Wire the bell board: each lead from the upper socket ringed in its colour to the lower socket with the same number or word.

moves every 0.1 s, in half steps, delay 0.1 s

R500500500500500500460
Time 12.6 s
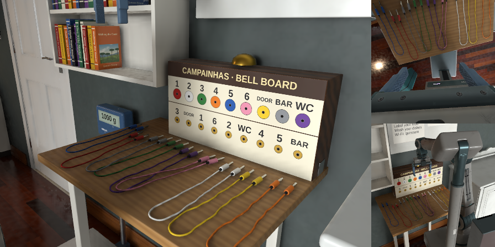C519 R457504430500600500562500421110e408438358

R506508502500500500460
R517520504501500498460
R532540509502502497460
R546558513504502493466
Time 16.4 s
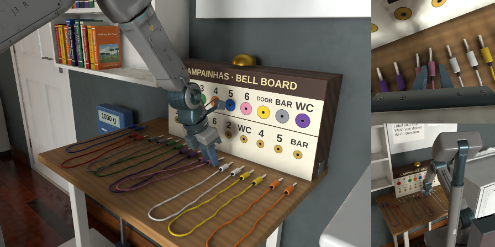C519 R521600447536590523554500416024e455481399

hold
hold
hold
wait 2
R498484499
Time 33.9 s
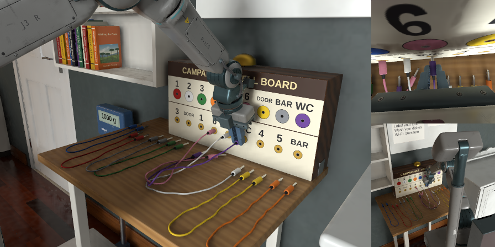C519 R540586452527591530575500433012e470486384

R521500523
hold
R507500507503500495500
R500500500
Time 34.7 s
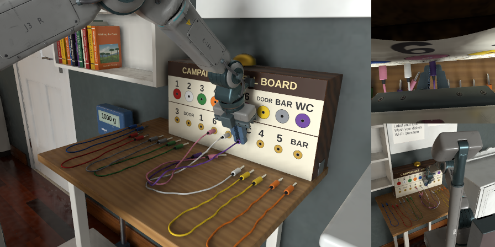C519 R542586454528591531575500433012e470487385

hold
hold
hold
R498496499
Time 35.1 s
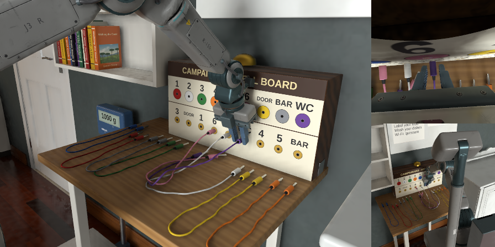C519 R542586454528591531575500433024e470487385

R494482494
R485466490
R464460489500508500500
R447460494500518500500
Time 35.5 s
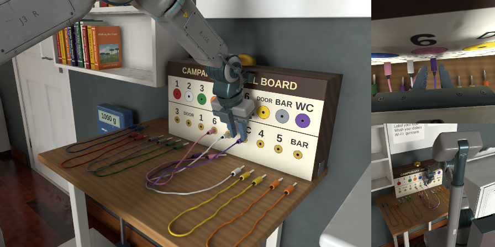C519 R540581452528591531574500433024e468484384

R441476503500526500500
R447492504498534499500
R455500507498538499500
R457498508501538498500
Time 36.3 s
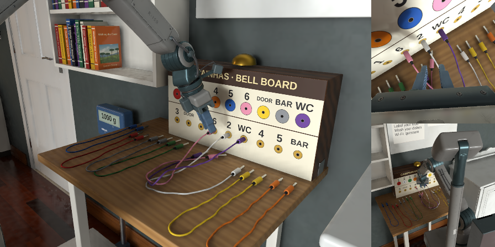C519 R517577454541590513531500405024e438471404

R480500501
R493500500500502500500
hold
hold
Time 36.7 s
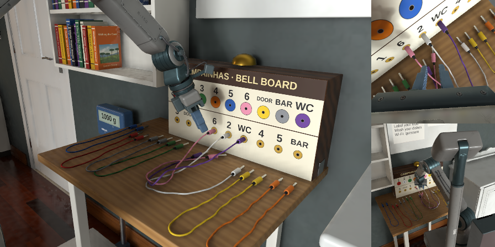C519 R514577454542590511527499404024e435471405

R506516502
R514534504
R523558505
R527572506500502500500
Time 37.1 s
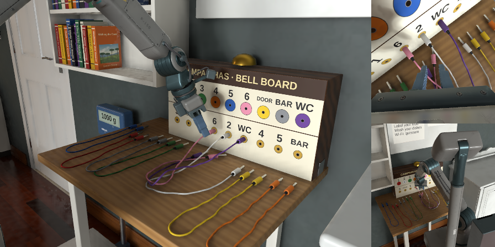C519 R516582455542590511527499404024e436473407

R526574507
R521566504
R513552501
R508536503
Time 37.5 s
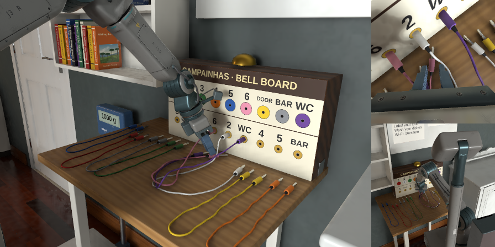C519 R521597456542590510526499403024e443485412

R503520499
hold
hold
R500502500500500500476
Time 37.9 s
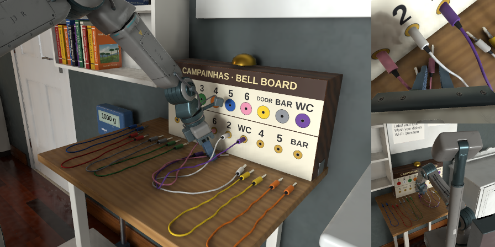C519 R522600456542590511526500403024e444489413

hold
R501502498
hold
hold
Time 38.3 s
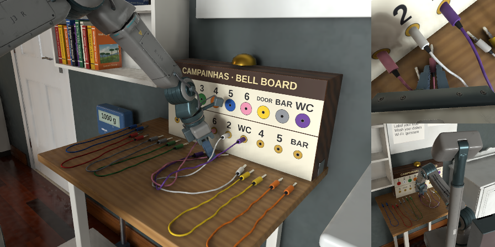C519 R522600457542590511526500403013e444489413

hold
R484500495
R466498490
R449494491
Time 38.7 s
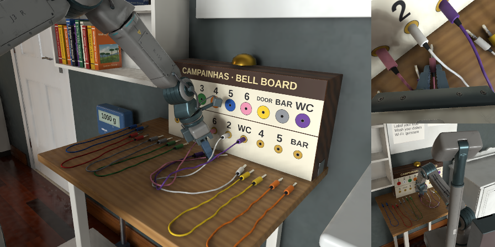C519 R519600455542590511526500403013e442487413

R443486497
R442472508
R443458523
R447442528e455460493
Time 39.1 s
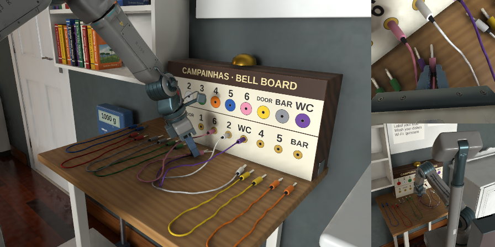C519 R508596456542590511526500403013e435482414

R452428526e458454485
R457412522
R465404518500498500500
R494410501500494500500
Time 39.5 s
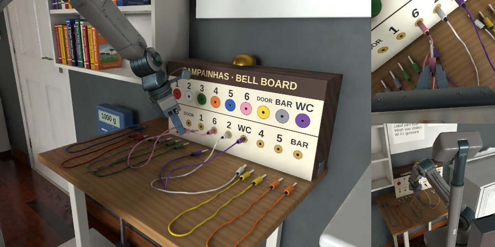C519 R497579462542590511526500403013e424472411

R530424486499486502500
R558448473499476502500
R571470467500468500500
R571482467502464501500
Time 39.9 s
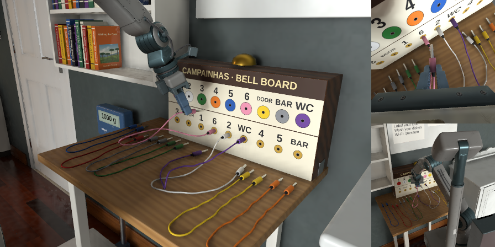C519 R507564457539590517542499409013e431462398

R569486470502464501500
R567484469502464501500
R567484469500464500500
R573488468500466500500
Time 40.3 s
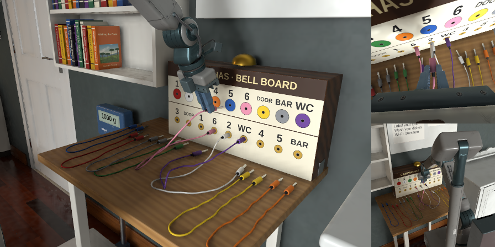C519 R521561450533590528565499424013e448462384

R576494470502472501500
R562506481502484501500
R541512491
R519508500
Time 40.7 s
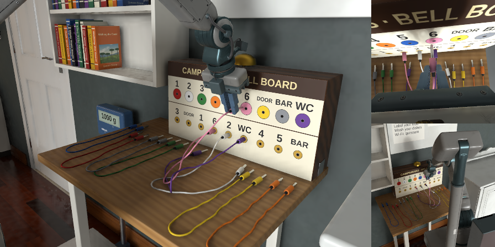C519 R534561446528590532575500434013e458467377

R504502500
hold
hold
hold
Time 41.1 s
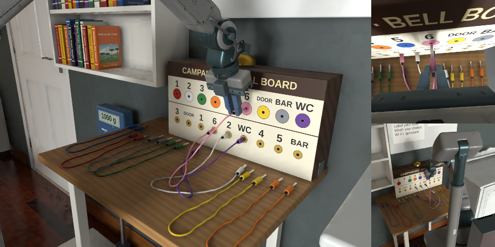C519 R535562446529590532575500434013e460468377

hold
hold
hold
R500500500500498500500
R500502500499496502500
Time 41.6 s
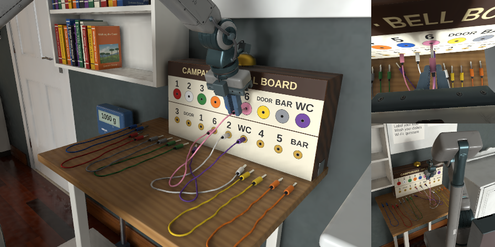C519 R535562446528590532575500434013e460468377

R506502506
R511502512
R515502517
R516500520
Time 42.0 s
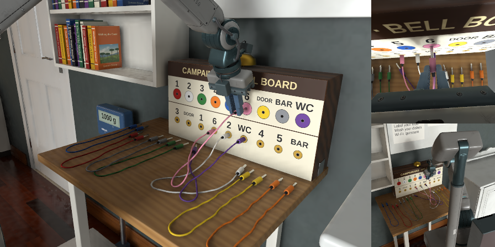C519 R537562448527591532576500435013e462471379

R518500521
R522500526
R525500528
R527500532
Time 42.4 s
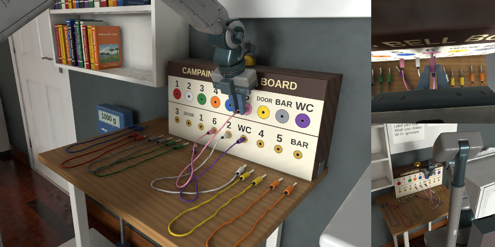C519 R539562450525592530576501435013e464475381

R528500530
R517500518
R507500507
R500500500
